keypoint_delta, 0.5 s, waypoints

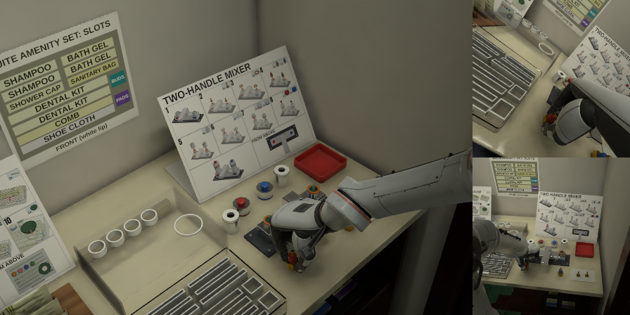R 76 932 747, 1 100 -1, -66 1 75, 9, tips 21 45 176, 22 87 178, 9 64 89, -15 61 79, -31 59 72. Base. Camera 964, -4 64 77, 100 6 0

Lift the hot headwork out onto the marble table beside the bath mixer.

R500506500495500507507500493t503520494i503481494m500500500r500500499l501499501 B500500500
